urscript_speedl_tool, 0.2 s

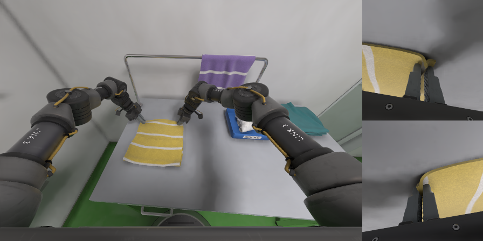R -13 585 525, -41 91 3, -6 1 -100, 4. L -249 586 538, 41 91 -2, 6 0 100, 8. Base. Head 0 47. Camera 1404, 0 73 68, 100 0 0

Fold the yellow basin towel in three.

speedl(in_tool([0.000, 0.000, 0.000, 0.00, 0.00, 0.00]), a=5) # right
rq_move(255) # right
speedl(in_tool([-0.002, -0.009, 0.001, -0.01, 0.04, 0.00]), a=5) # left
rq_move(246) # left
set_base([0.000, 0.000, 0.00])
set_head([0.00, 0.00])
